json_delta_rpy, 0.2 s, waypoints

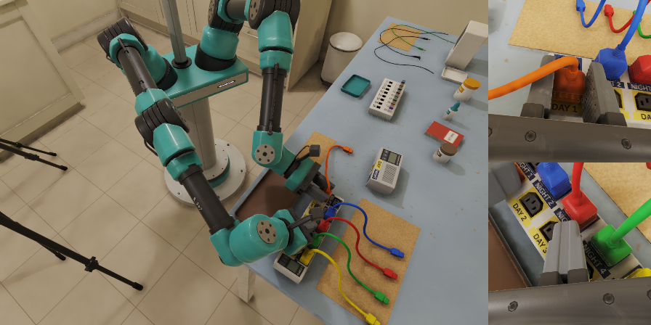R 881 -27 889, 7 83 -56, 100 -8 0, 0. L 822 76 890, 88 41 -25, 42 -91 0, 29. Camera 1037 -310 1554, -51 30 -81, 51 86 0

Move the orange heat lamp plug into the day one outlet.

{"right": {"position": {"x": -2.3, "y": 2.6, "z": -18.9}, "rotation": {"roll": -0.9, "pitch": 0.8, "yaw": 0.2}}, "left": {"position": {"x": 0.0, "y": 0.1, "z": -1.0}, "rotation": {"roll": 0.0, "pitch": 0.1, "yaw": 0.0}, "grip": 0.47}}
